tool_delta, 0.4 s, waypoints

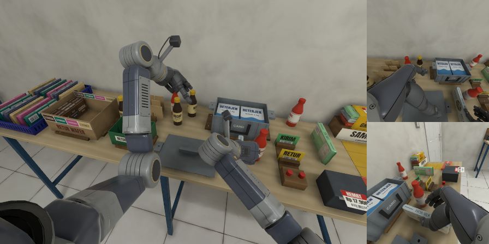R 220 496 462, 11 71 70, 99 1 -17, 38, tips 15 20 124, 21 74 125, 4 73 125, -12 74 122, -28 76 109. L 19 326 564, 63 77 -11, 0 -13 -99, 96, tips 15 12 123, 24 -104 125, 7 -106 125, -10 -40 67, -22 -39 60. Base. Head 20 39. Camera 636, 0 63 78, 100 0 0

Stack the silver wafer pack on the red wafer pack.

R483507508493503507499t500500500i501500500m500500500r500501500l500499500 L502502500501499501500t500500500i501498500m500500500r500500500l500500500 B500500500
